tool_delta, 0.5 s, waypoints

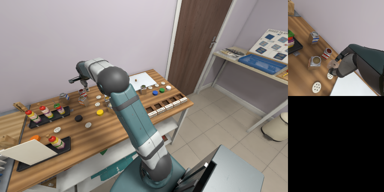R -421 508 607, -5 100 -5, -61 0 80, 14, tips 15 26 125, 15 66 125, 7 45 63. Base. Head -42 44. Camera 1521, 0 69 72, 100 0 0

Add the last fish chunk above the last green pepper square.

R708526487502500469486t501510498i502490498m500500500 B500500500
